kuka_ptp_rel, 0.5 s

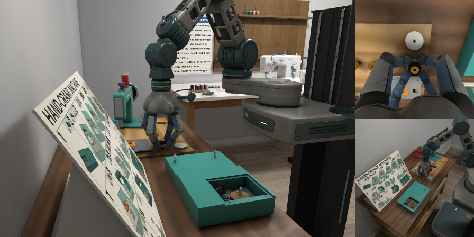R joints 52 -78 29 113 0 37 -20, 488 25 37, 0 0 -100, 70 71 0, 34, tips 0 -26 157, 26 0 157, 0 27 157, -27 0 157. Torso joints 581. Base. Camera 657 812 324, -26 -93 -26, -96 27 0

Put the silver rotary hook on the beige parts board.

PTP_REL {A1 -0.14, A2 0.19, A3 0.46, A4 0.08, A5 0.01, A6 -0.56, A7 -0.06}
GRIP(19.3)
SET_thumb({thumb_x 0.0, thumb_y -1.4, thumb_z 0.6})
SET_middle({middle_x 1.0, middle_y 0.0, middle_z -0.2})
